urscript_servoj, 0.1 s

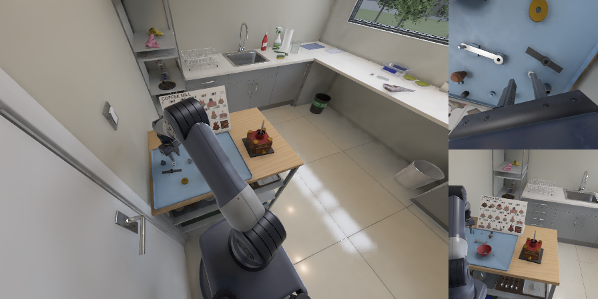R joints -19 59 62 -1 60 165, 595 187 74, -1 -2 -100, -56 83 -1, 34. Torso joints 546. Base. Camera 13 125 747, 60 -24 -76, -38 -93 0
servoj([-0.3401, 1.0233, 1.0849, -0.0127, 1.0450, 2.8882])
rq_move(177)
set_torso([0.546])
set_base([0.000, 0.000, 0.0000])

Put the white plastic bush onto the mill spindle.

servoj([-0.3764, 1.0651, 1.0339, -0.0057, 1.0499, 2.9122])
set_base([0.000, 0.000, 0.0003])
